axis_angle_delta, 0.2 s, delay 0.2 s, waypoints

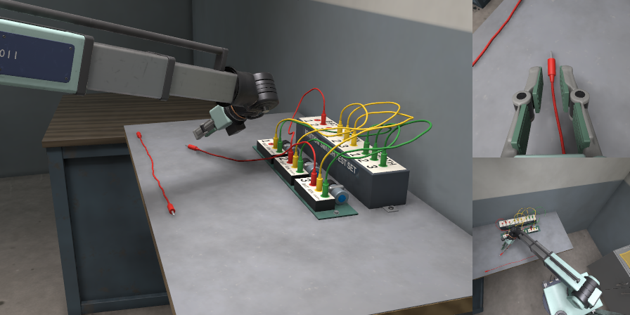R 610 462 58, -43 70 -58, 85 52 0, 19. Base. Camera 343 -805 478, 25 90 -35, 96 -27 0

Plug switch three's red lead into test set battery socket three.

position: 0.0 0.0 -0.7; rotation: 0.60 0.09 -0.80 0.7
base: 0.0 0.0 0.0
